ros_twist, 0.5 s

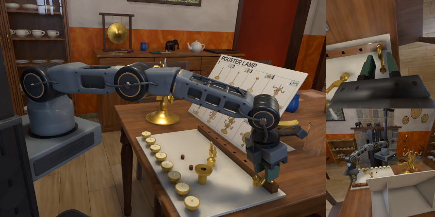R 213 -674 838, 21 -19 -96, -65 -76 0, 30. Base. Camera -406 -669 1211, 83 44 -35, 48 -88 4

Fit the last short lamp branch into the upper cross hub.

twist: {linear: {x: 0.002, y: -0.004, z: -0.047}, angular: {x: -0.01, y: -0.01, z: 0.00}}
gripper: {position: 0.000}
cmd_vel: {linear: {x: 0.000, y: 0.000}, angular: {z: 0.000}}
